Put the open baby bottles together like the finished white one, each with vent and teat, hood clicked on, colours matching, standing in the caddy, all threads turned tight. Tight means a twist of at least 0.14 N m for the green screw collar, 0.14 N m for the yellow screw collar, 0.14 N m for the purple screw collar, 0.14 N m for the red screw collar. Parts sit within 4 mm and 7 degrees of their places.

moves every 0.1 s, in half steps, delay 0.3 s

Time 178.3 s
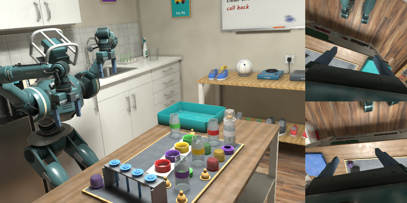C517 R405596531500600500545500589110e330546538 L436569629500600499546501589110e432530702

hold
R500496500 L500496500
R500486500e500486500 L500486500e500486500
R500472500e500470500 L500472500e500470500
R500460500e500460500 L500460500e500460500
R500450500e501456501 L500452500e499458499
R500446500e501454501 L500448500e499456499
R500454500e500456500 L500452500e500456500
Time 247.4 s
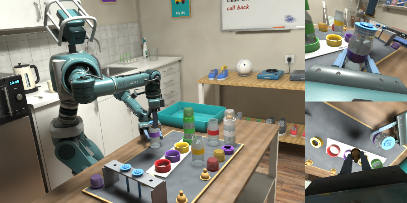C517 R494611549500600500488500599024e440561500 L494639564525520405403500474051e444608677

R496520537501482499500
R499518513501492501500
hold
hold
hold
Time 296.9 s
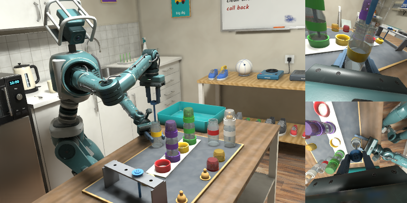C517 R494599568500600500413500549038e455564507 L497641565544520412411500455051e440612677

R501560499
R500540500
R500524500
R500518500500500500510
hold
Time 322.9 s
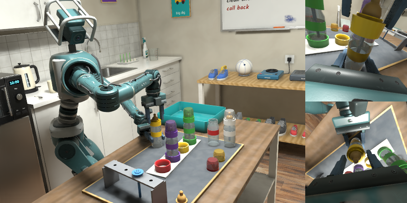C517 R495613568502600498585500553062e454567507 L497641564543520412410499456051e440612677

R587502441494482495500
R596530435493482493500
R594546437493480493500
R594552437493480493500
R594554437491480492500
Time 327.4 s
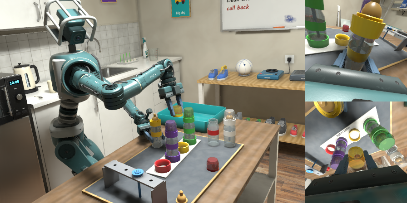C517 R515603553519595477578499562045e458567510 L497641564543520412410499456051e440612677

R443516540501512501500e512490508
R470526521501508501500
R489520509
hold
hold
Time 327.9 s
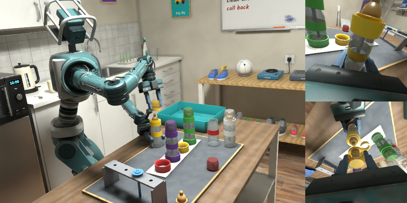C517 R494603567515595474587500550045e461565512 L497641564543520412410499456051e440612677

hold
R501512501
R503526503
R504538501
R503544500
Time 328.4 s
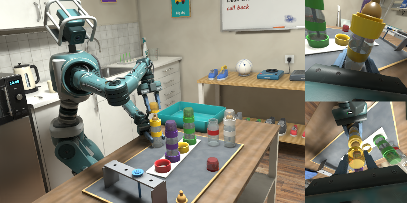C517 R494605567515596474587500549045e461565512 L497641564543520412410499456051e440612677

R500538500
R499526499
R500520500
R500522500
R500528500
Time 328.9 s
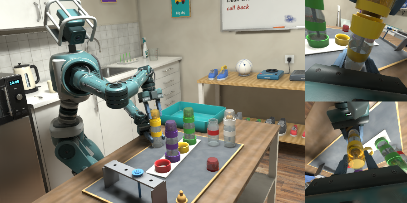C517 R494614568515596475587500549047e460568512 L497641564543520412410499456051e440612677

R500536500
R500536500
R501530501
R501512501
R501496501
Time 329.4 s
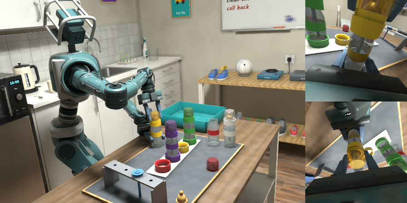C517 R494616567516595473587500550048e460569512 L497641564543520412410500456051e440611677

R501492501
hold
hold
hold
L500500500
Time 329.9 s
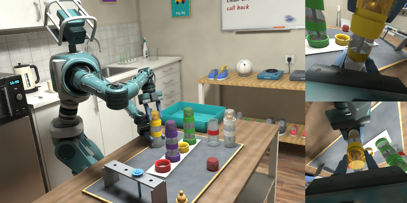C517 R494615568515595474587500550048e461569512 L497640564543520412410499456051e441611677

hold
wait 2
L500502500500500500510
L500502500500500500509
hold
hold
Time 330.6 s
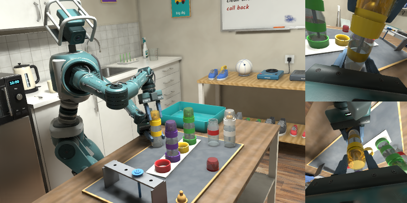C517 R494615568515595474587500550048e461569512 L497640565543520412410499456051e441611677

R499498499 L500500500500500500520
R499484499
R500464500
R505434497
R515404492e512458505
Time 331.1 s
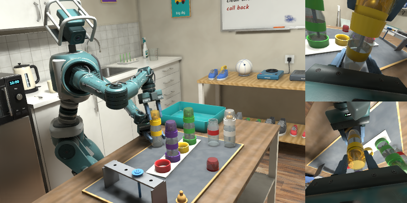C517 R494614568515596475587500549048e460568512 L497640564543520412410499456068e441611677

R537400474e506440500
R563414454499502501500e497448497 L500500500e499498499
R582450439e496474496 Le500502500
R593486433
R587528436
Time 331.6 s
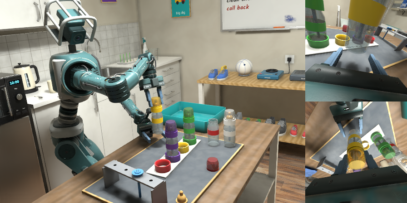C517 R500593564515596474587500549048e461558512 L497640565543520412410499456080e441611677

R572558446
R546564466
R522554485
R505532497
R500514500
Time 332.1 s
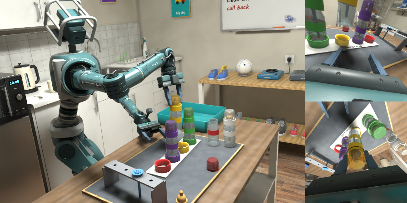C517 R522598548514596474587501549048e461559511 L497640564543520412410499456080e441611677

hold
hold
R499516501
R499532501
R499542499
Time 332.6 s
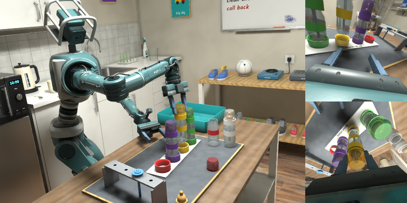C517 R523602547514596474587500549048e461560511 L497640564543520412410499456080e441611677

R499542499
R500534500
R500522500500498500510
hold
R500502500500500500500
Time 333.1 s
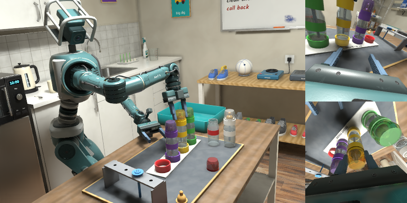C517 R523612547514596474587500549048e460563511 L497640564543520412410499456080e441611677

hold
R500498500 L500500503
R499484501 L504496514500498500500
R499464501501498501500 L509490532500496500500
R501434501503494503500 L514480556499494499500
R507412504506492503500 L520472577499490499500
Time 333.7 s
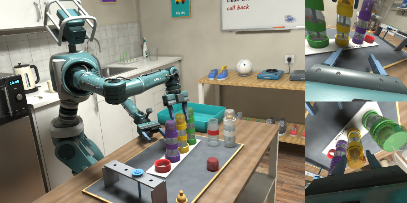C517 R523613547514596474587500549058e460563511 L497640565543520412410499456080e441611679

R525422511506492503500 L523466585500490500500
R546452517504492504500 L522466587500490500500
R576492526506492505500 L523468588500490500500
R598520534506490505500 L522470584500490500500
R607534537506490505500e565494577 L518474564500492500500e501484538
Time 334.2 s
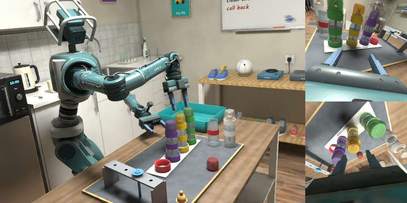C517 R526595549514597479584500554058e465559515 L502633583549520415414500449080e444606697

R607540537506490503500e561492587 L511482542e498484533
R600548533506490503500 L504492520e501490517
R584556527506490503500 Le500498506
R552554517504492501500 L500500500
R522542506503494500500
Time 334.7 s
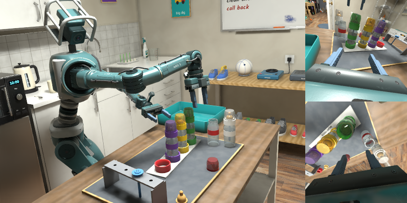C517 R553601558510598486579501561058e482559537 L506626600555520419417500444080e444600710

R507524501
hold
hold
hold
R500516497
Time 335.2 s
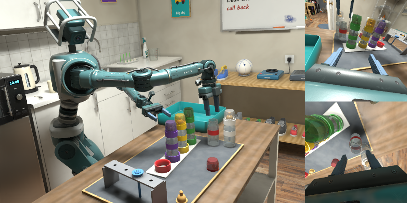C517 R563611561509599489576500566058e486562546 L506626600555520419417500444080e444600710

R498534496497500500500
R498546496
R501550499
R500538500
R500522500500500500480
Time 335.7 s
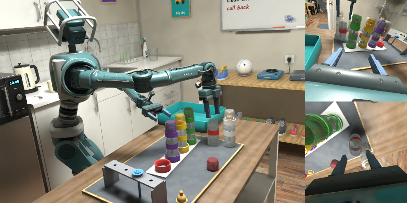C517 R562616560510599488576501566058e485565545 L506626600555520419417499444080e444600710

hold
R500502500
hold
hold
hold
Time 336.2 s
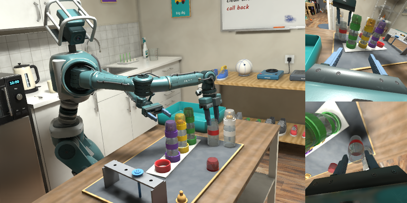C517 R563623560510599488576501566043e485567546 L506626600555520419417500444080e444600710

R500498500
R500484500500502500500
R500462500500504500500
R500428500500510500500 L500500500
R499400501500514500500
R499382501500518500500e505442515
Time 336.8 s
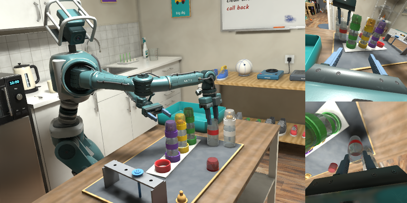C517 R563619560509599488576501564040e485566546 L506626600555520419417499444080e444600710

R499378501500518500500e504432522
R490376502500518500500
R477380501500520500500
R449396500500520500500
R423414499500520500500e467472432
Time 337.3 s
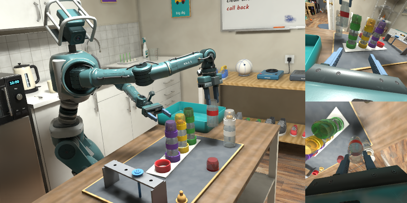C517 R562592560508599487585500553040e487551549 L506627600555520419417500444080e444600710

R402444496499518499500e452474409
R392474497500518500500e442474405
R384492498500518500500e438480410
R378498498501518501500e435478420
R372502499501518501500e428476427
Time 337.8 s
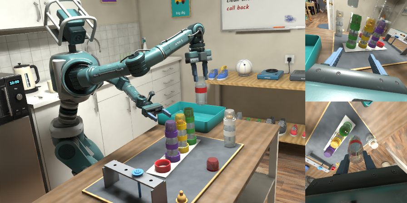C517 R543569560507599485593499537040e477542532 L506627600555520419417499444080e444600710

R372504499500520503500e427476437
R374514500500520503500e435496444
R381530501501520501500e443522449
R398560500501520501500
R421588499500520503500
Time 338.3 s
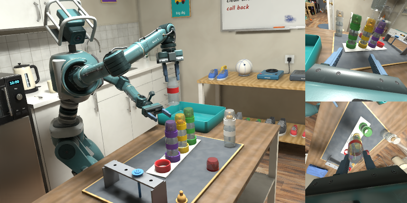C517 R510569559504599484598499520040e459537514 L506626600555520419417500444080e443600710

R452612500502520504500
R477622498501518501500
R493622499500518500500
R497616500500518500500
R497590500500514500500
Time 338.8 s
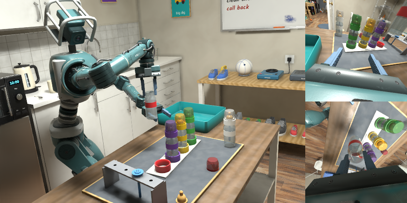C517 R489590559500599484600500502040e450549505 L506626600555520419417499444080e444600710

R499558499500508500500
R500528500
hold
hold
hold
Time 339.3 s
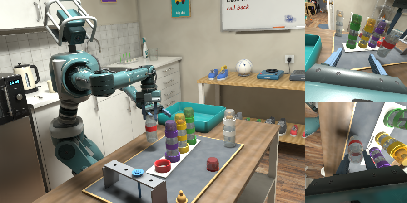C517 R488614559498599484599500490040e450554504 L506627600555520419417500444080e444600710

hold
R501514501
R501528501
R503536500
R501534499
R500526500
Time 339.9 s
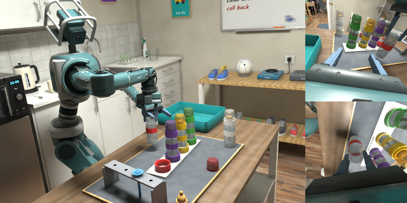C517 R489617559498599484599500490040e451554505 L506627600555520419417499444080e444600710

R499516501501500499512
R500508500
hold
hold
hold
